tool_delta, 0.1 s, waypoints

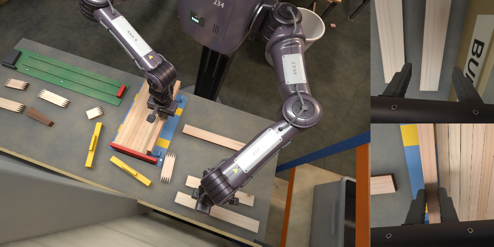R -43 808 368, 0 100 1, -94 0 33, 18. L 113 829 21, -3 99 -11, -31 -11 -94, 59. Base. Camera 933, 6 92 38, 100 -6 0

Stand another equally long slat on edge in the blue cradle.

R500499503502500499482 L509500506499500501500 B500500500
